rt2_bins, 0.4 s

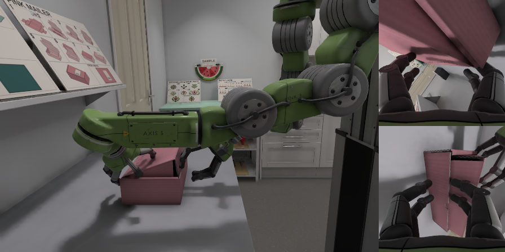R 442 56 937, 77 2 -64, 64 2 77, 36, tips 18 -26 146, 18 26 147, -18 26 146, -18 -26 146. L 609 68 955, 1 -79 -61, 72 43 -54, 101, tips 19 58 147, 18 -59 146, -18 -58 147, -18 57 147. Base. Camera 376 718 1215, 9 -97 -22, -100 -8 -4

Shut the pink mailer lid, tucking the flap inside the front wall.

0 109 93 144 129 126 128 182 128 128 128 128 126 128 128 123 128 128 128 128 123 128 125 129 106 112 52 128 128 128 128 128 128 128 128 128 128 128 128 128 128 128
